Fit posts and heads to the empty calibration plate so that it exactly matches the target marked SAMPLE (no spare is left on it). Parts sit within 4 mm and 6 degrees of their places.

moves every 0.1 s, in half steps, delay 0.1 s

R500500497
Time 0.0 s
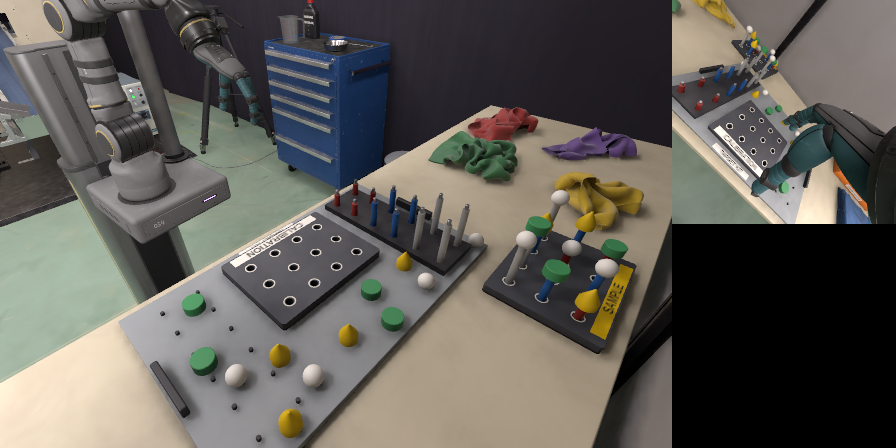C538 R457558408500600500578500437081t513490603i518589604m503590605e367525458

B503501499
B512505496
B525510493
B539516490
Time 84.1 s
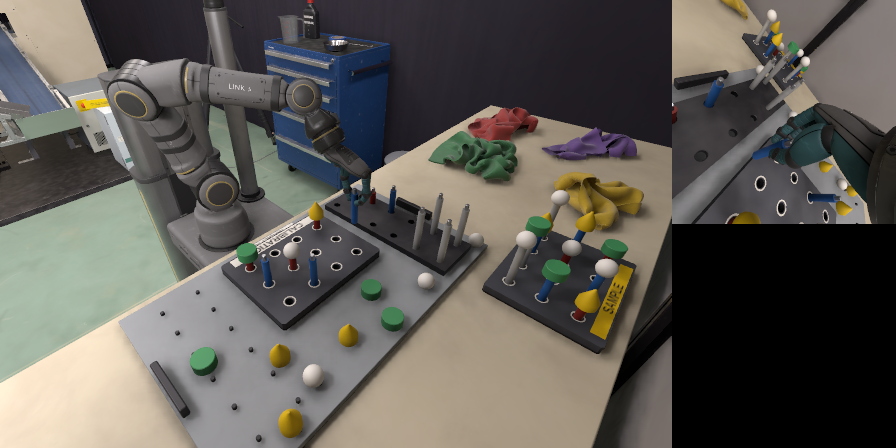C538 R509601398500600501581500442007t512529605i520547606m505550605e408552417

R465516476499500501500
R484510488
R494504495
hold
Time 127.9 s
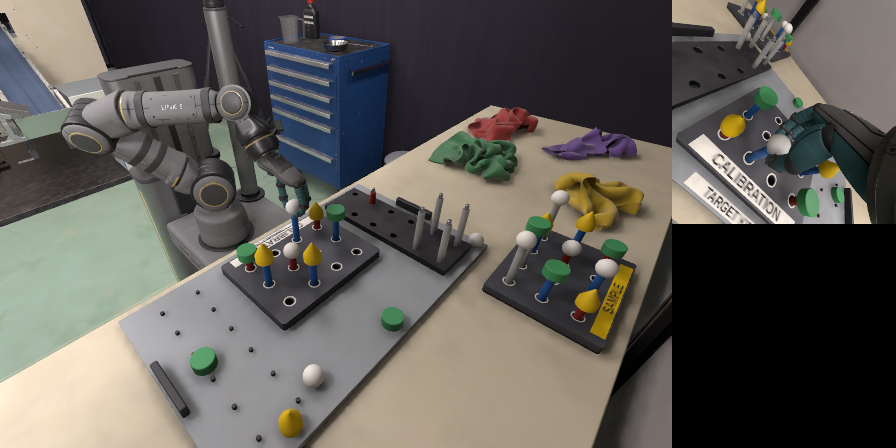C538 R480602393500600500576500435025t513520605i520558605m506558606e381568416

hold
hold
hold
hold
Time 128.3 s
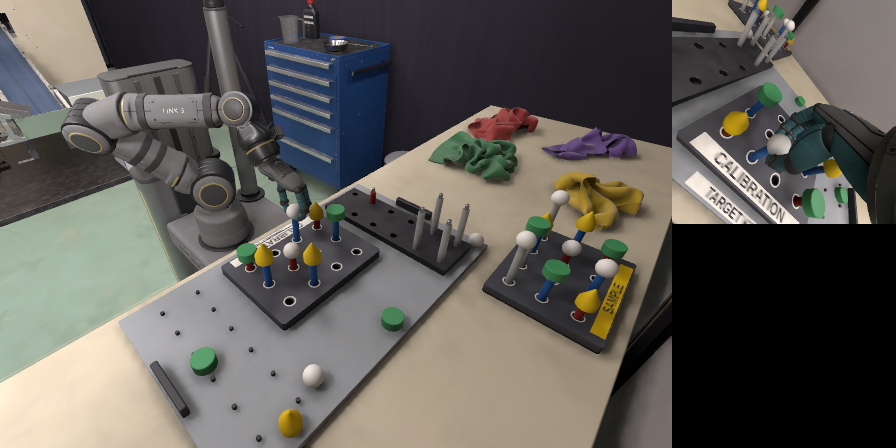C538 R480605393500600500576500435025t513520605i520558605m506557606e381568416

Rt501503500i500498500m500498499
Rt500499500i500499500m500499500
Ri500501500m500501500
Rt500499500i500502500m500502500
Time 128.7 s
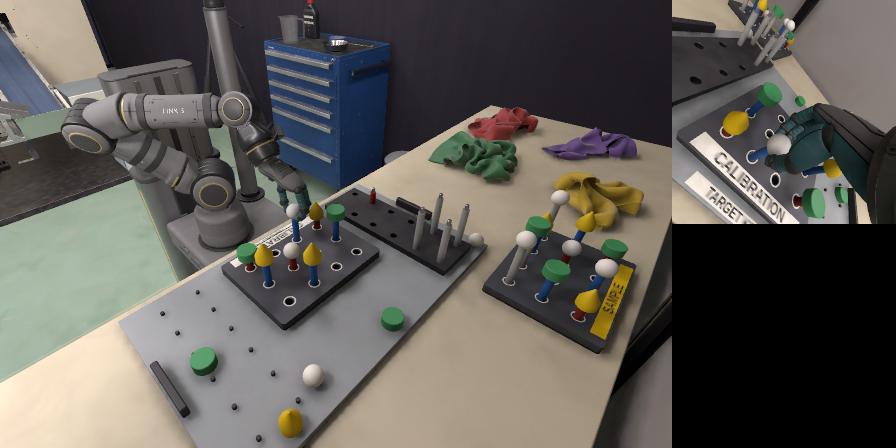C538 R480605393500600500576500435026t513519605i520558605m506557605e381568416

Rt500498500i500503500m500503500
Rt500497500i500503500m500503500
Rt500495500i500505500m500507500
hold
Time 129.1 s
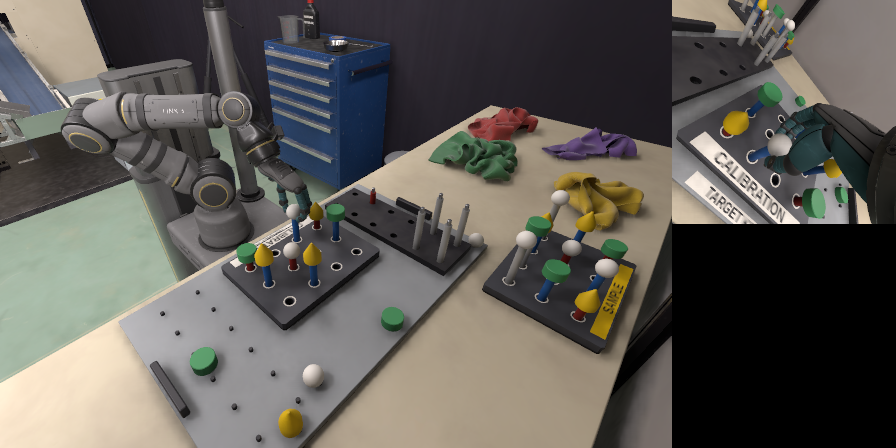C538 R480605393500600500576500435031t513517605i520561605m506560606e381568416

Ri500503500
Rm500501500
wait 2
R500490497
R500468497e504500493
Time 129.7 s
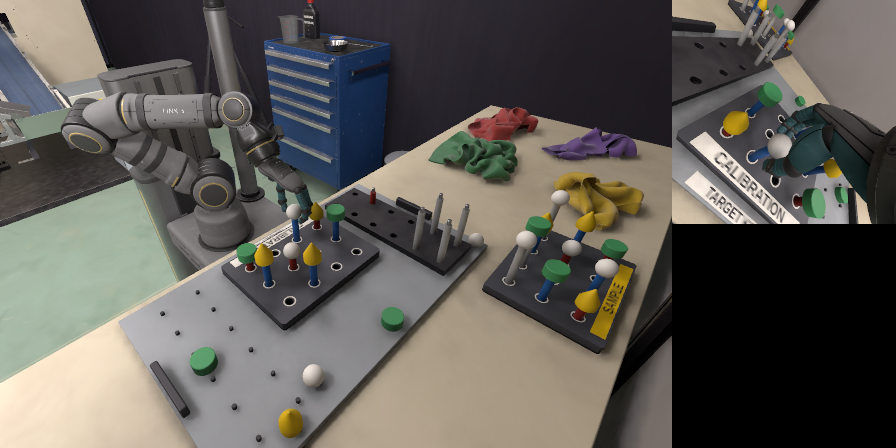C538 R480605393500600500576500435040t513513605i520565605m506566606e381568416

R511444497t500506500i500495500m500494500e518488492
R530424497500502500500e538470491
R561426496i500495500m500495500e568448494
R596438492500504500500t500504499i500498500m500498499e596430501
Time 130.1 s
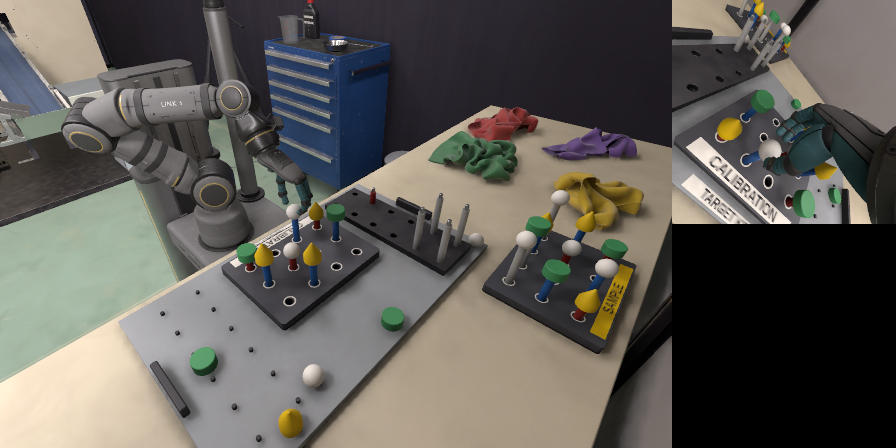C538 R481598392500600500576500435032t513517605i520562605m506562606e383567415

R624460491500506500500t500501500i500499500m500499500e619424508
R641478487
R647492487499506499500
R648498486499506499500
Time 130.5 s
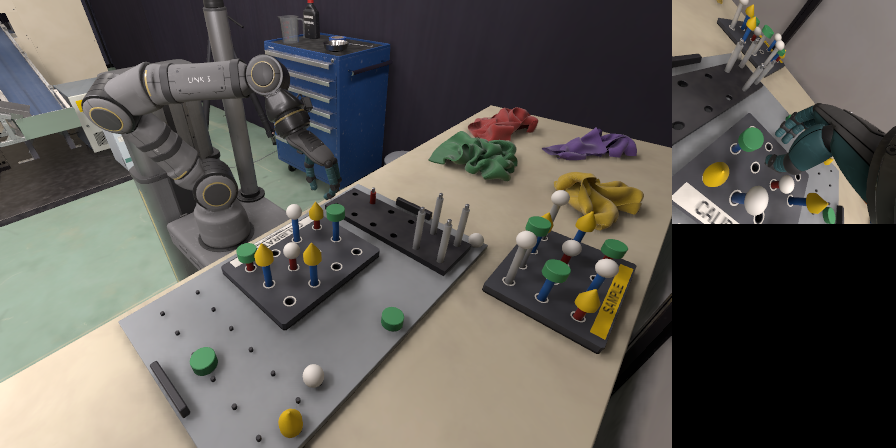C538 R497590391499600501574501433027t513520605i520560605m506560605e400555416

R648500488499506499500
R647500487499506499500
R644502487498506496500
R639506486498506496500
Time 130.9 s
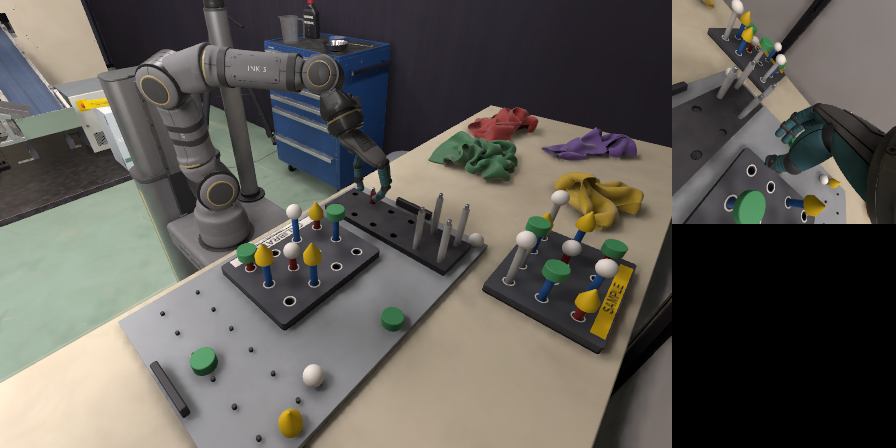C538 R520590389498600501572502431028t513519605i520560605m506560606e425548425

R623518487
R593530487
R558534490500502497500
hold
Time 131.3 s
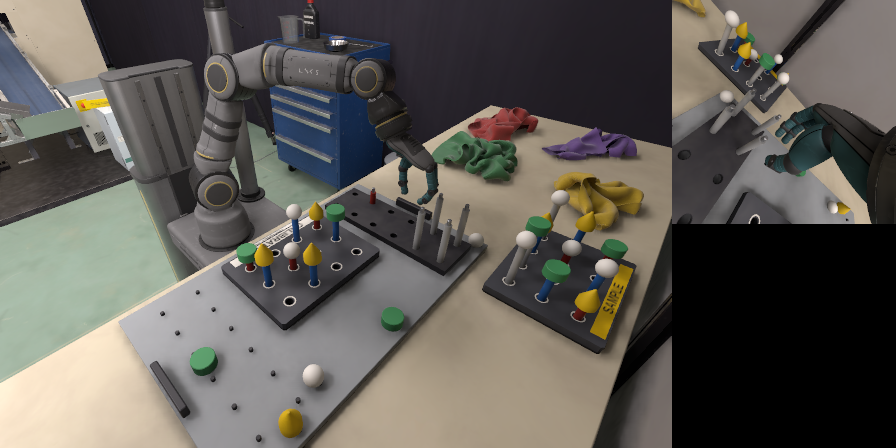C538 R540592387499600500570501429028t513519605i520560605m506560606e450552438

hold
hold
R500502497
hold
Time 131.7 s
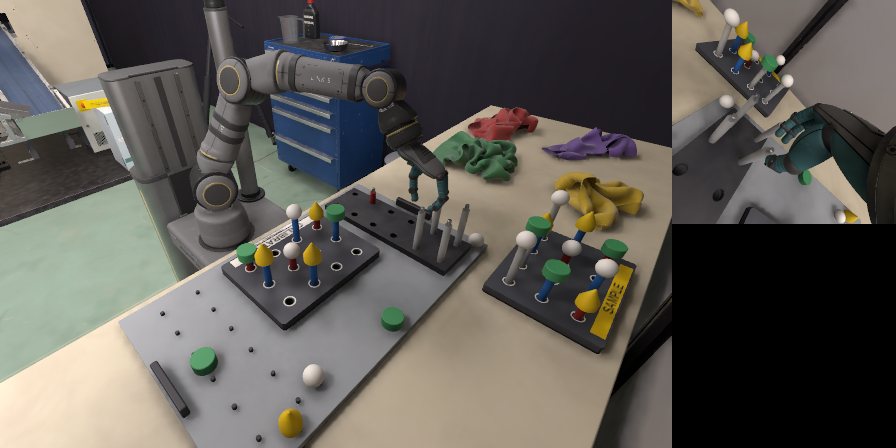C538 R544595386500600500570500428028t513519605i520560605m506560606e454554439

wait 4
R497498497
hold
hold
hold
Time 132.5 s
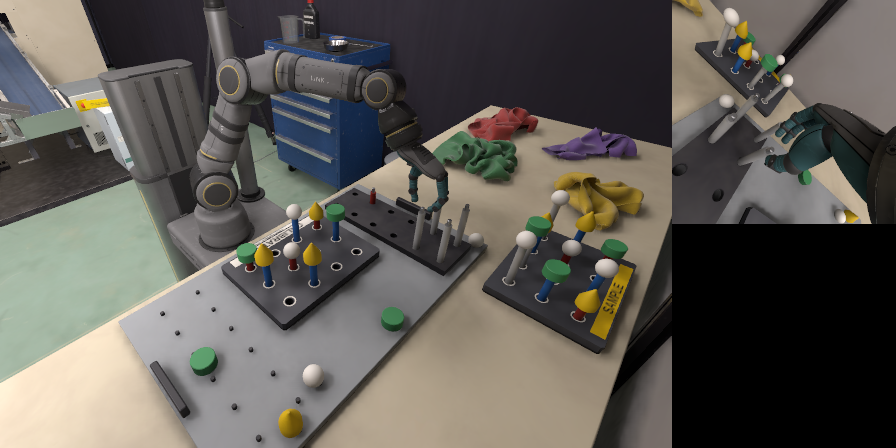C538 R544595386500600500570500428028t513519605i520560605m506560606e454553439

hold
R499518499
R499536499t500502500i500498500m500498500
R499550499t500505499m500498499
R499552499t500503500i500498500m500497500
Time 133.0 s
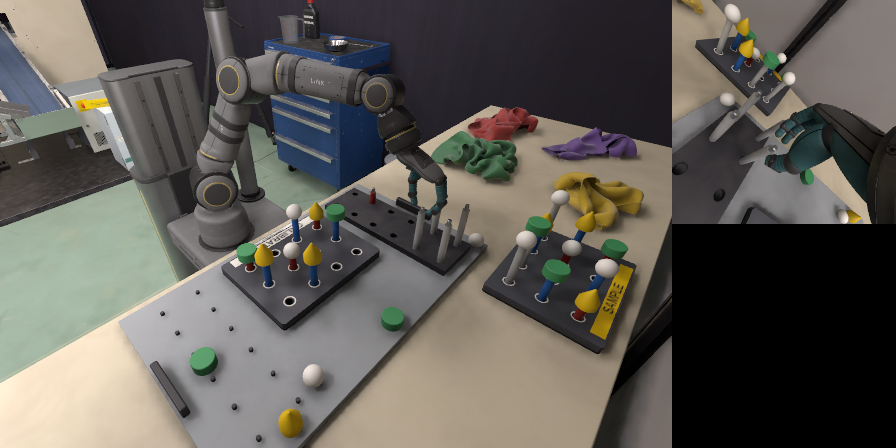C538 R543598386500600500570500428026t513520605i520559605m506559606e454553439

R499542499t500505500i500495500m500495500
R499530499i500495500
Rt500504500i500495500m500495500
Rt500505500i500495500m500495500
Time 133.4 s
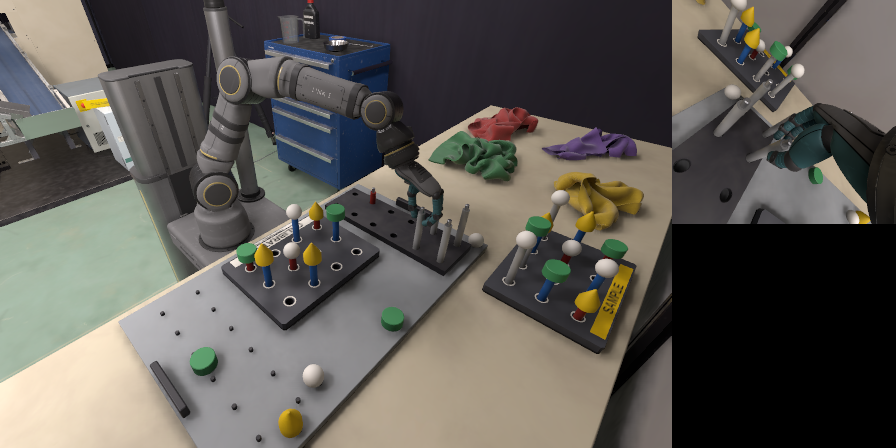C538 R543604386500600500570500428016t513525605i520554605m505554605e454554439

Rt500505500i500495500m500495500
Rt500505500i500495500m500494500
Rt500501499i500499499m500499499
Rt500506498i499498499m500498498
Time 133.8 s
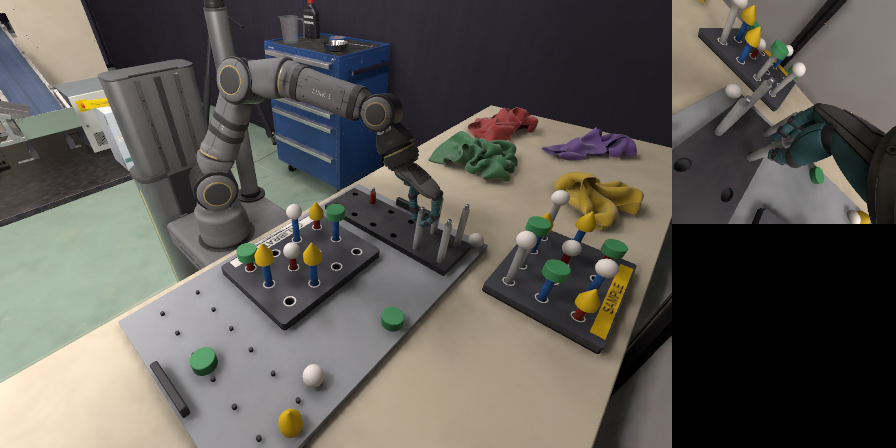C538 R543605386500600500570500428008t513528605i520549606m506549606e454554439

Rt500507497
Rt500507498i499497499
Rm499497499
Rt500505499
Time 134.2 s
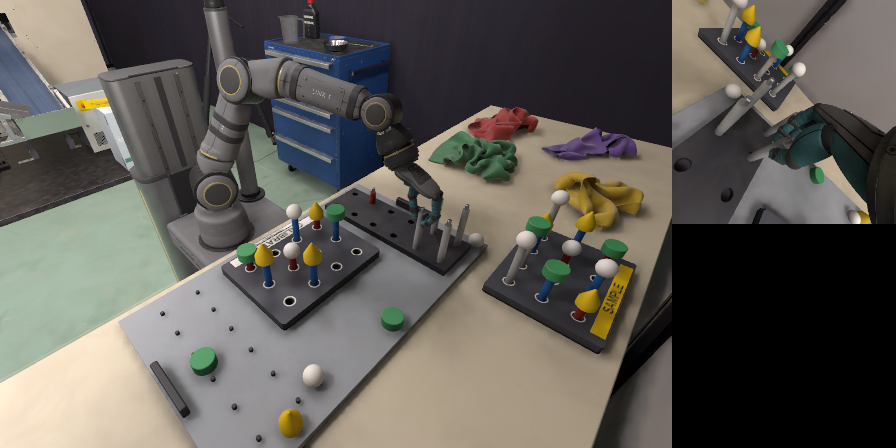C538 R543605386500600500570500428008t513529604i520550605m506550605e454554439

hold
hold
R500482497
R497462497
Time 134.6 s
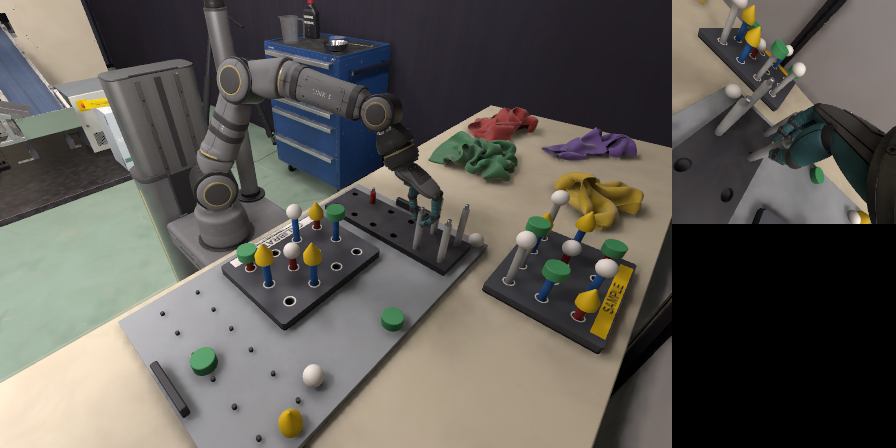C538 R543605386500600500570500428008t513529605i520549605m505549605e454554439

R487434491
R471414482
R443406465500502500500
R415412448
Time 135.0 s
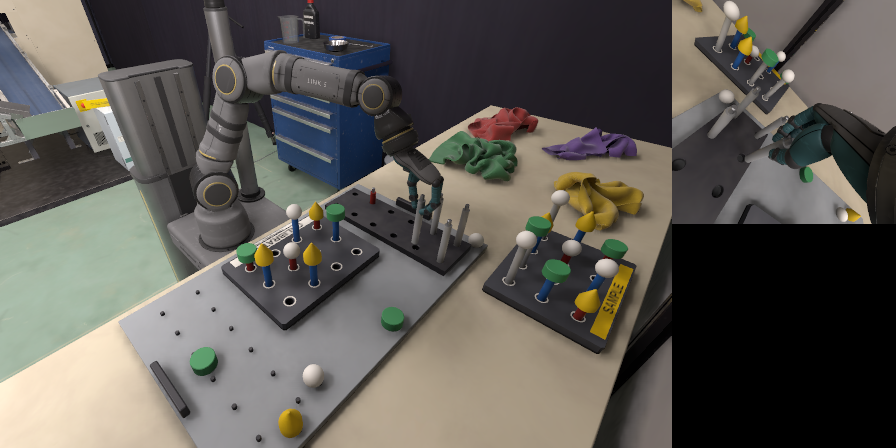C538 R541595385500600500570500428008t513529605i520549605m505549605e452553438

R392424434500504500500
R380438427500504500500
R375448424500506503500
R373452423500506503500
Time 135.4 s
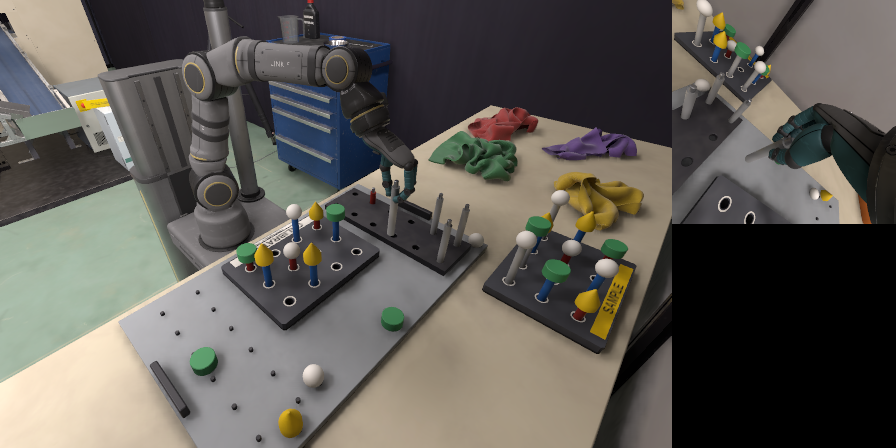C538 R525583376501600500568499427008t513529605i520549605m505549605e440549433

R373454423500506503500e399502441
R372454421500506500500
R374454421500506500500
R374458421
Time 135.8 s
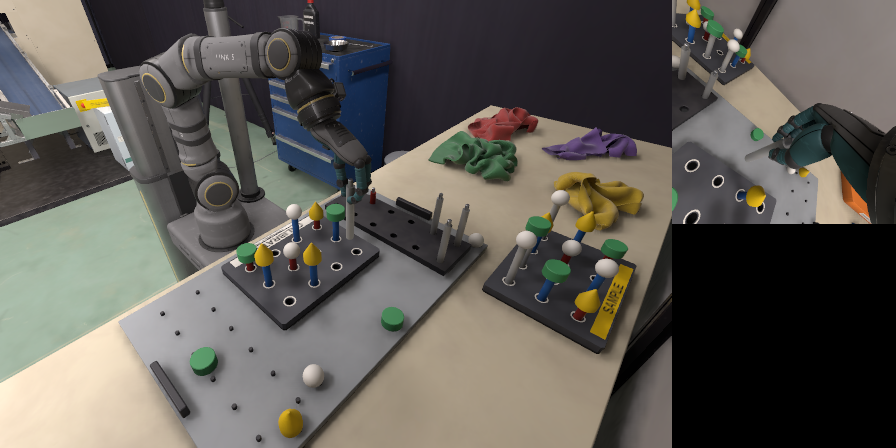C538 R505576364500600500566500425008t513529605i520549605m505549605e423548424

R377472424500504503500
R385492431501504501500
R411532446e438518487
R443570465500504500500e443518491
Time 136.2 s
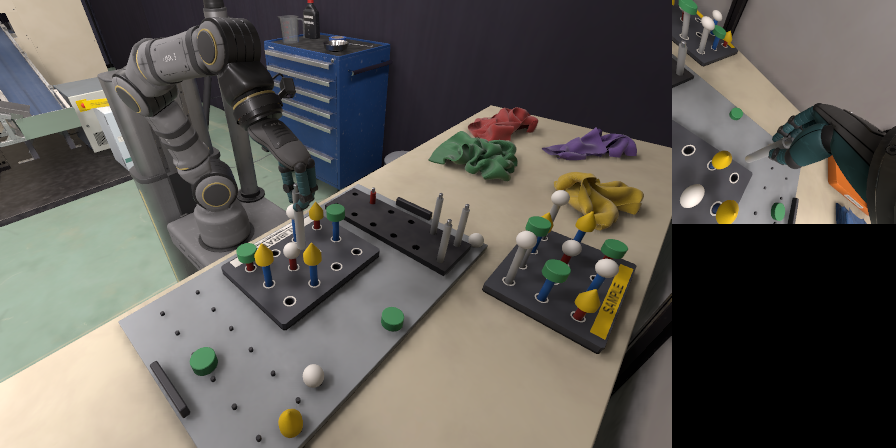C538 R485572353500600500564500423008t513529605i520549605m505549605e412550420

R472606483
R490622493
R497612497
R500588500
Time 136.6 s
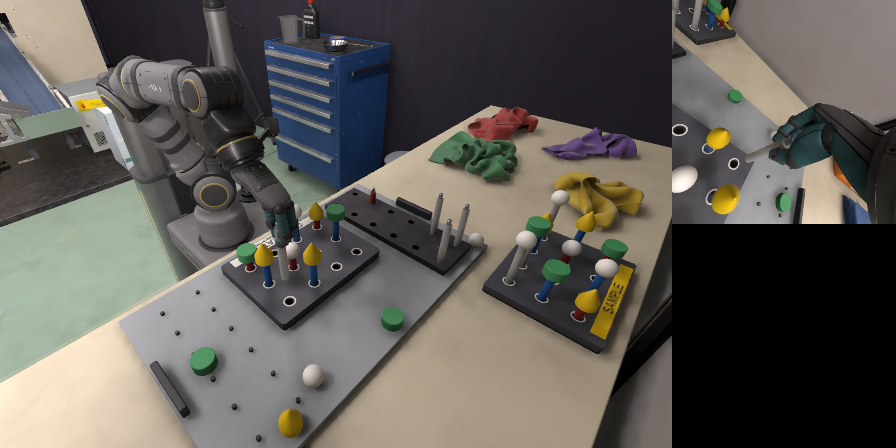C538 R480588350500600500563500422008t513529605i520549605m505549605e404553419

R500554500
R500528500
hold
hold
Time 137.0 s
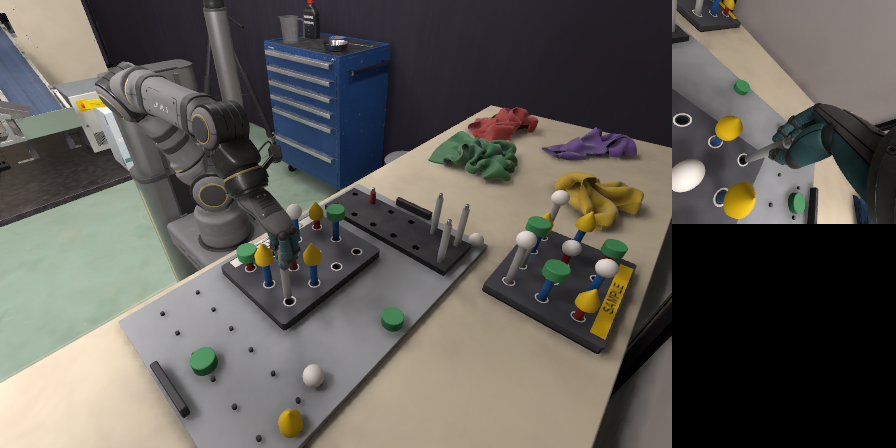C538 R480597350500600500563500422008t513529605i520549605m505549605e403553420

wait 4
R503500500
hold
hold
hold
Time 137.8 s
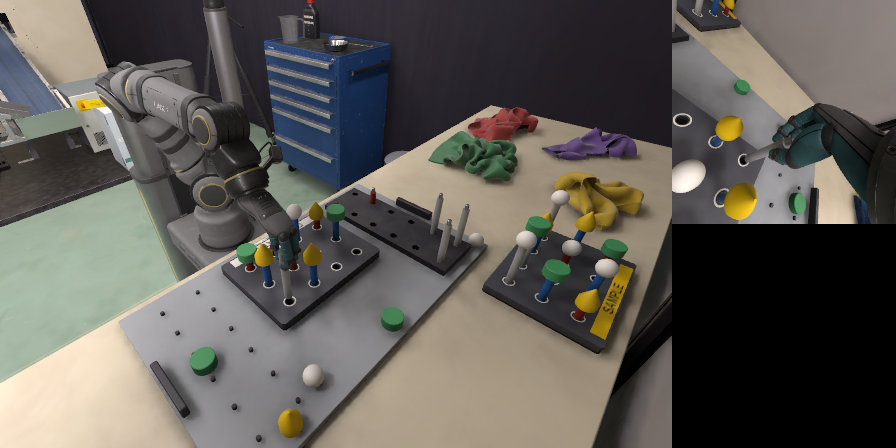C538 R480597350500600500563500422008t513529605i520549605m505549605e403553420

hold
R500506500
R500514503
R500520503
R500522500
R500522497
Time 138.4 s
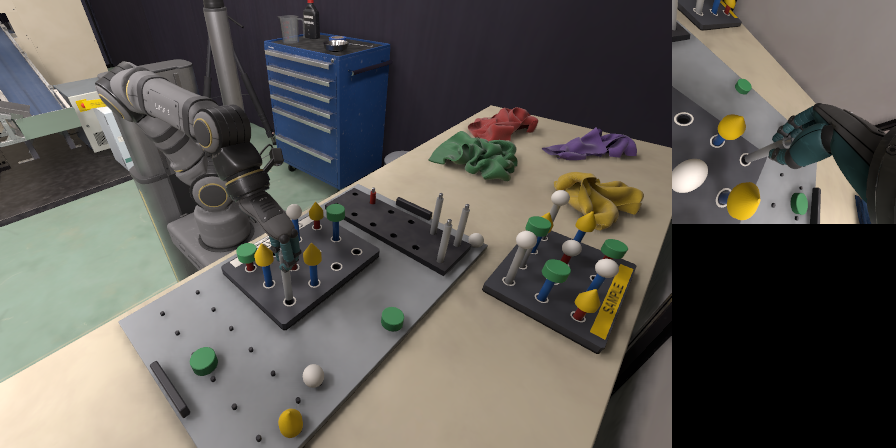C538 R480599351500600500563500422008t513529605i520549605m505549605e403553421

R501522496
R501524496
R503522497e498502493
R500516497e497502494
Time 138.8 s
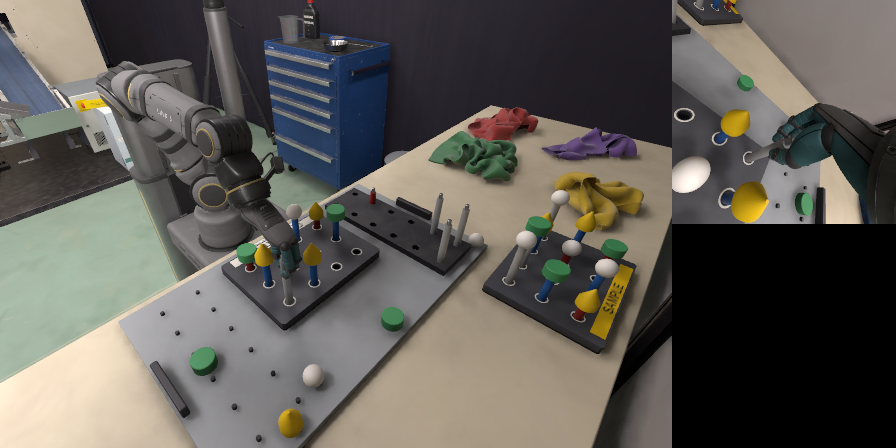C538 R480602350500600500563500422008t513529605i520549605m505549605e403553421

hold
hold
hold
Rt500505499i500498500m500499500
Rt500502500i500499500
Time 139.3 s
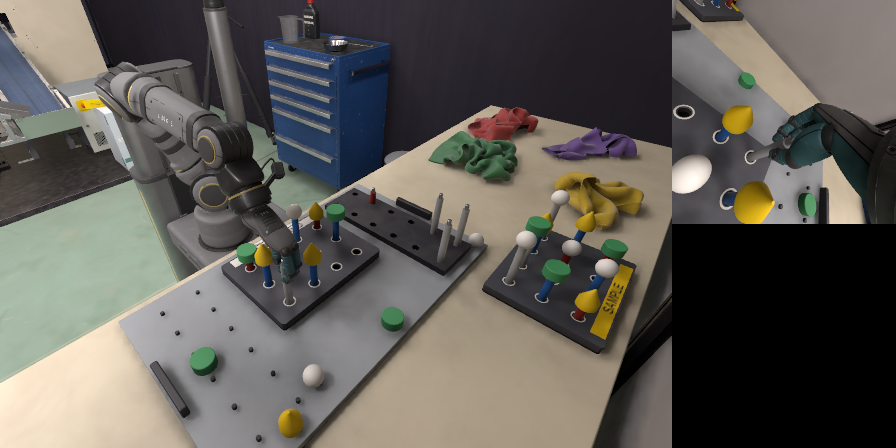C538 R480604350500600500563500422008t513529605i520549605m505549605e402553420

Rt500499500i500501500m500501500
Rt500498500
Rt500498500i500502500m500502500
Rt500497500i500503500m500503500
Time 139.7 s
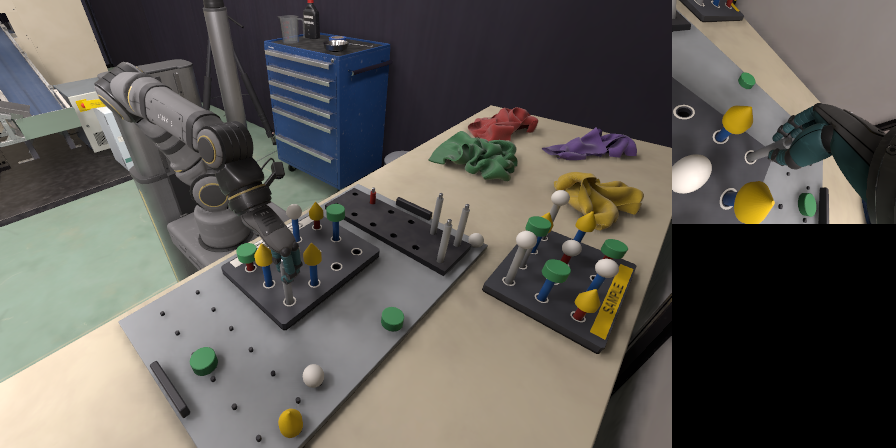C538 R480604350500600500563500422011t512527605i520551605m505550605e402553420

Rt500495500i500506500m500506500
hold
Ri500503500
hold
